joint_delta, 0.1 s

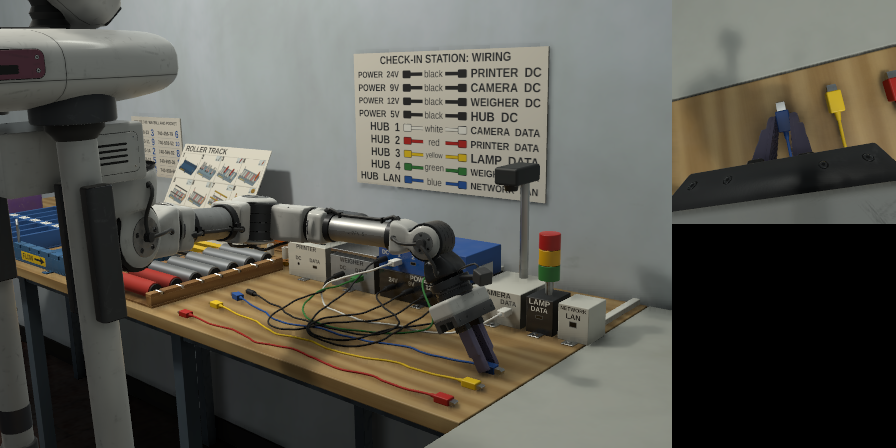R joints -20 83 93 99 -88 -60 12, 687 -369 16, 0 -49 -87, -100 1 -1, 17. Torso joints 592. Base. Camera -360 -1030 523, 71 67 -21, 68 -73 -4

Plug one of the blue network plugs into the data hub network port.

R500501499500499499500483 B500500500
